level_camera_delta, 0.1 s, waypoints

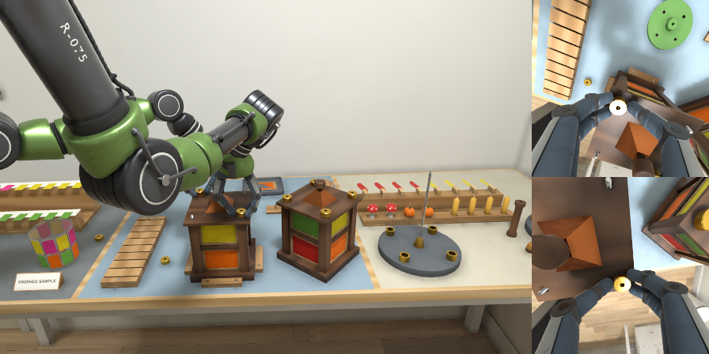R -77 430 757, 5 100 0, 100 -5 -2, 19, tips 0 -18 146, 12 18 147, -12 18 147. L -188 431 873, -5 100 -2, 96 6 28, 19, tips 0 18 146, 12 -18 147, -12 -19 147. Base. Camera 624, -2 42 91, 100 4 0

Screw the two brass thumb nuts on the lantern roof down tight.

R499501501501536501482t500512495i500490496m500489496 L501501500500536499482t500488494i500510496m500509496 B500500500
